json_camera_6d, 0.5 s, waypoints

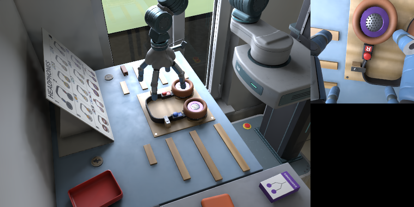R 24 -85 1076, 5 71 70, -31 68 -67, 151, tips 0 -85 158, 86 0 158, 0 86 158, -85 0 158. Camera 768, -5 -71 -70
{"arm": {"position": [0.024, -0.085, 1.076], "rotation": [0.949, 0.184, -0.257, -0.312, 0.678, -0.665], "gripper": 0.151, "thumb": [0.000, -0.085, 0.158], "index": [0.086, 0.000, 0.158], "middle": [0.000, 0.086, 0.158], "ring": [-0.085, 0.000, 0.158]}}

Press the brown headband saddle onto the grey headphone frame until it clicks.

{"arm": {"position": [-0.047, -0.143, 1.135], "rotation": [0.928, 0.217, -0.302, -0.367, 0.667, -0.649], "gripper": 0.113, "thumb": [0.000, -0.064, 0.158], "index": [0.065, 0.000, 0.158], "middle": [0.000, 0.065, 0.158], "ring": [-0.063, 0.000, 0.158]}}
